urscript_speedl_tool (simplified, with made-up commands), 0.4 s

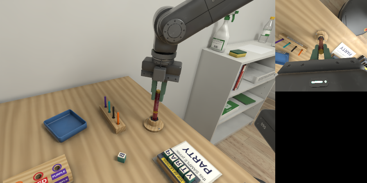R 81 288 450, 0 100 0, 96 0 -28, 15. Camera 414, 3 52 85, 100 -6 0

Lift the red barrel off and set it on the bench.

speedl(in_tool([0.000, 0.000, -0.001, 0.00, 0.00, -1.34]), a=5)
rq_move(233)
